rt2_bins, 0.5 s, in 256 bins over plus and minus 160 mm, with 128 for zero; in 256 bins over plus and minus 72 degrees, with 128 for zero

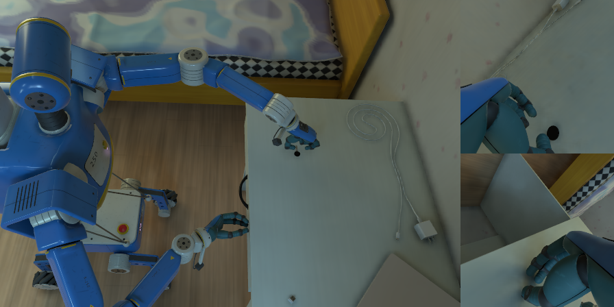R 587 -161 51, 100 0 0, 0 94 -34, 14, tips 15 33 124, 24 61 125, 6 61 125. L 769 73 167, 0 0 -100, -100 0 0, 18, tips 17 -24 106, 17 -70 107, 6 -43 74. Base. Camera 469 -598 1231, 5 52 -85, 100 -1 6

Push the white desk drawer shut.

0 130 128 128 128 128 128 199 128 127 129 128 128 128 128 128 128 128 128 125 128 128 128 208 128 128 128 128 128 128 128 128 128 128 128 128
